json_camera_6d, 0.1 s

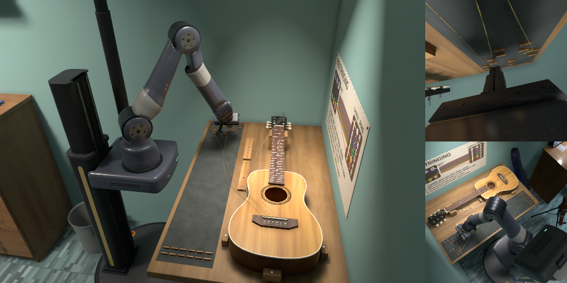R 82 -78 1537, 19 25 95, -98 -1 20, 1. Base. Camera 816, -4 -84 -54
{"arm": {"position": [0.082, -0.078, 1.537], "rotation": [-0.057, 0.968, -0.244, -0.980, -0.008, 0.198], "gripper": 0.001}, "base": [0.000, 0.000, 0.000]}

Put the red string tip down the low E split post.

{"arm": {"position": [0.101, -0.084, 1.527], "rotation": [0.129, 0.942, -0.309, -0.988, 0.148, 0.039], "gripper": 0.000}, "base": [0.000, 0.000, 0.000]}
